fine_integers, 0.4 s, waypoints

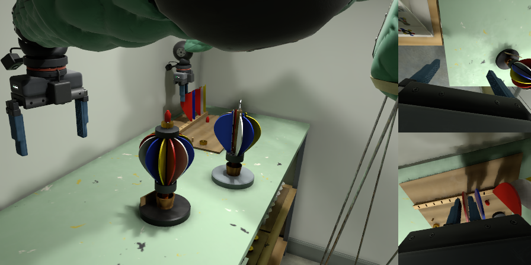R 973 -246 127, -6 -2 -100, 25 -97 0, 17. L 579 621 291, 0 0 -100, 0 -100 0, 110. Base. Camera 14 948 547, 55 -76 -35, -80 -60 6
97310,-24646,12730,31034,3941,-1026,1709,57937,62121,29124,31379,-63,-73,11000,0,0,0

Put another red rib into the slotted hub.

97393,-24589,13337,31034,3941,-1030,9,57970,62096,29121,31389,-56,-70,11000,-5,-6,-2
